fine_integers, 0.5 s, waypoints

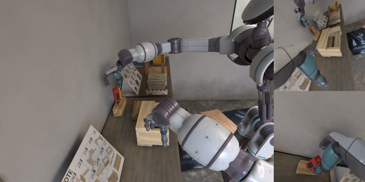R 901 -207 1103, 2 -1 -100, 96 -29 2, 86, tips 21 5 153, 30 111 154, 6 112 154. L 568 296 1082, 0 0 -100, -53 85 0, 115, tips 21 10 153, 30 -125 154, 6 -125 155. Base. Camera 536 945 1704, 14 -86 -49, -99 -11 -9
90148,-20749,110288,25075,18613,261,8571,2132,517,15300,3023,11105,15427,601,11152,15429,56771,29622,108231,8696,-30178,-43,11494,2139,999,15271,2989,-12543,15445,590,-12526,15477,0,0,0

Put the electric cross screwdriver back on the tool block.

89741,-21573,110038,18585,25309,70,8068,2132,733,15299,3022,10879,15428,602,10823,15429,56757,29625,108236,8697,-30179,-42,11485,2142,947,15311,2982,-12558,15474,590,-12526,15481,-3,-1,-2
